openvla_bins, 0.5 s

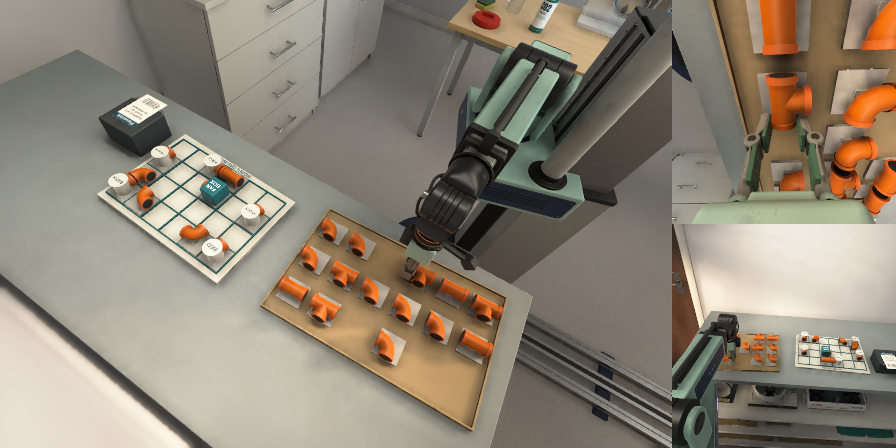R 168 97 774, -10 55 83, -48 70 -53, 30. Base. Camera 711, 10 -55 -83

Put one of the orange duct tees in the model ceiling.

130 117 111 128 128 128 49 128 128 128
